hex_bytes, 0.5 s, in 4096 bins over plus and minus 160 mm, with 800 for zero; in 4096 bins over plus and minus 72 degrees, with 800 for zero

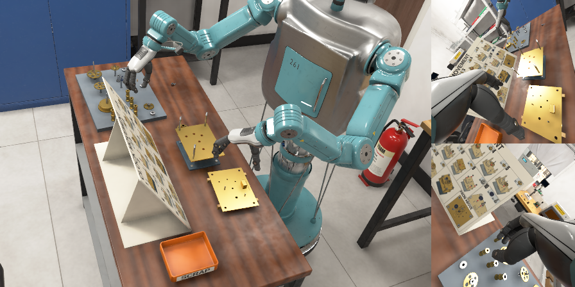R -148 898 1211, 0 100 0, -74 0 -68, 24, tips 15 27 125, 24 67 125, 6 66 125. L 167 859 865, 0 100 0, 92 0 -39, 96, tips 15 12 123, 21 -106 124, 4 -106 125. Base. Camera 1892, 8 68 73, 99 -12 0

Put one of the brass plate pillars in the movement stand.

7D285B9C9800800800BF8800800800800800800800800800800800800800800800000800800800800800800800800800800800800
